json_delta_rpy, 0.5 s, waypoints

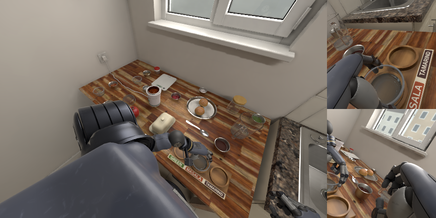R 389 -158 172, 19 63 -76, 42 64 64, 11, tips 18 28 106, 17 65 108, 7 43 74, -10 40 66, -21 39 59. L 342 69 47, -5 -34 -94, -89 44 -11, 80, tips 15 -1 124, 24 -97 125, 6 -94 125, -10 -43 56, -22 -42 51. Base. Head 54 51. Camera 96 61 669, 38 51 -77, 80 -59 0

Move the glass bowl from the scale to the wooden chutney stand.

{"right": {"position": {"x": -0.1, "y": 0.1, "z": 0.0}, "thumb": {"thumb_x": 0.0, "thumb_y": -0.1, "thumb_z": 0.0}, "index": {"index_x": -0.1, "index_y": -0.1, "index_z": -0.1}, "middle": {"middle_x": 0.0, "middle_y": 0.1, "middle_z": 0.2}, "ring": {"ring_x": 0.0, "ring_y": 0.0, "ring_z": -0.5}, "little": {"little_x": 0.3, "little_y": -0.1, "little_z": -0.5}}, "left": {"position": {"x": 0.1, "y": -0.1, "z": -0.1}, "grip": 0.92, "thumb": {"thumb_x": 0.3, "thumb_y": 5.3, "thumb_z": -0.2}, "index": {"index_x": 0.1, "index_y": -5.4, "index_z": -0.3}, "middle": {"middle_x": -0.1, "middle_y": -4.7, "middle_z": 0.1}, "ring": {"ring_x": -0.3, "ring_y": 0.5, "ring_z": 0.5}, "little": {"little_x": 0.7, "little_y": 0.8, "little_z": 0.8}}, "base": {"forward": 0.1, "left": 0.0, "turn_left": 0.0}}
